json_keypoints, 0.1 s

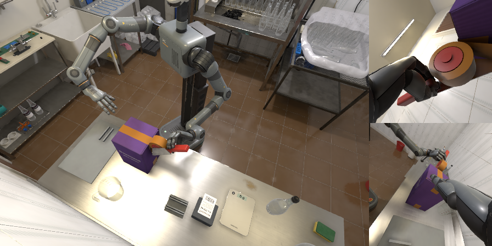R 618 -2 340, -3 9 -100, -28 95 10, 27, tips 58 103 74, 33 140 100, 6 153 102, -22 144 97. L 470 467 347, 90 44 0, -26 54 -80, 16, tips 14 -25 124, 24 -56 124, 6 -59 125, -14 -60 119. Base. Camera 706 819 1195, -38 -42 -83, -79 62 4
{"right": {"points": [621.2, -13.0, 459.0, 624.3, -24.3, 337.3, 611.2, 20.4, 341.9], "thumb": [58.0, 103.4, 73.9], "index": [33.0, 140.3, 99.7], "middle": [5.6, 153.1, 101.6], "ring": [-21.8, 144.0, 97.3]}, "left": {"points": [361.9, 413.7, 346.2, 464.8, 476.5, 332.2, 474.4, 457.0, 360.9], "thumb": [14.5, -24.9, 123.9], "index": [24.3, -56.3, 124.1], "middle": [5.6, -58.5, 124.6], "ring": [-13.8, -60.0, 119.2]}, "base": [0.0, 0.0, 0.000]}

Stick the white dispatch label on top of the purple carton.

{"right": {"points": [620.3, -13.0, 459.5, 623.6, -24.3, 337.8, 610.5, 20.3, 342.3], "thumb": [56.8, 103.7, 73.9], "index": [33.2, 142.9, 95.9], "middle": [5.6, 152.8, 101.8], "ring": [-22.0, 144.6, 96.7]}, "left": {"points": [363.3, 409.9, 321.3, 468.6, 467.9, 314.2, 474.1, 456.1, 330.7], "thumb": [23.2, -64.6, 107.8], "index": [23.2, -43.0, 118.5], "middle": [5.6, -51.2, 121.8], "ring": [-13.4, -52.0, 116.6]}}
